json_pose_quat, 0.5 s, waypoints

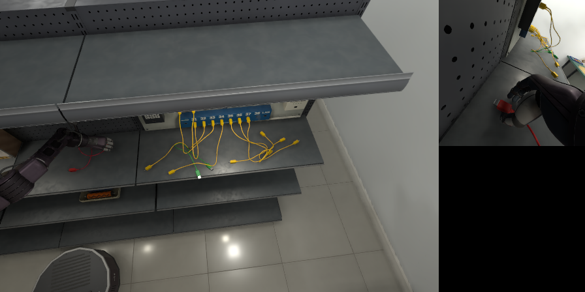R 514 -613 1071, 33 -4 -94, -26 -96 -5, 30, tips 12 18 104, 18 60 105, 3 61 106, -11 61 103, -24 62 92. Base. Camera -175 -1012 2001, 48 -13 -87, -27 -96 -1
{"arm": {"position": [0.514, -0.613, 1.071], "rotation": [0.002, -0.977, 0.134, -0.167], "gripper": 0.030, "thumb": [0.012, 0.018, 0.104], "index": [0.018, 0.060, 0.105], "middle": [0.003, 0.061, 0.106], "ring": [-0.011, 0.061, 0.103], "little": [-0.024, 0.062, 0.092]}, "base": [0.000, 0.000, 0.000]}

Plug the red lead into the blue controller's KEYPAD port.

{"arm": {"position": [0.517, -0.613, 1.065], "ring": [-0.011, 0.061, 0.102], "little": [-0.024, 0.063, 0.092]}}
